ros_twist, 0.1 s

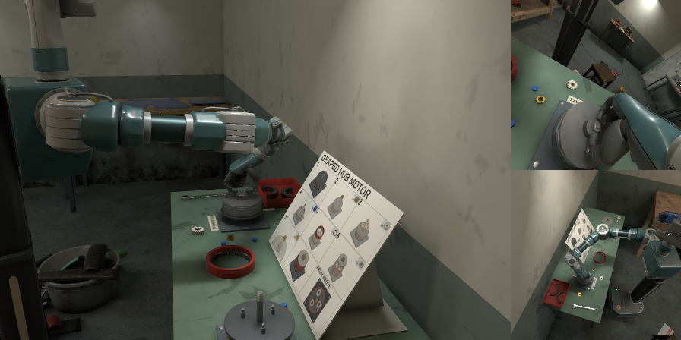R 541 -9 91, 0 1 -100, -85 53 0, 14, tips 17 26 106, 17 67 107, 7 43 74, -10 40 66, -22 39 60. Base. Camera -41 -1104 585, 47 82 -32, 87 -50 1

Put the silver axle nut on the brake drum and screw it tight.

twist: {linear: {x: -0.003, y: 0.007, z: -0.006}, angular: {x: 0.01, y: -0.02, z: 2.11}}
gripper: {position: 0.014}
thumb: {thumb_x: 0.000, thumb_y: 0.000, thumb_z: 0.000}
index: {index_x: 0.000, index_y: 0.000, index_z: 0.000}
middle: {middle_x: 0.000, middle_y: 0.000, middle_z: 0.000}
ring: {ring_x: 0.000, ring_y: 0.000, ring_z: 0.000}
little: {little_x: 0.000, little_y: 0.000, little_z: 0.000}
cmd_vel: {linear: {x: 0.000, y: 0.000}, angular: {z: 0.00}}
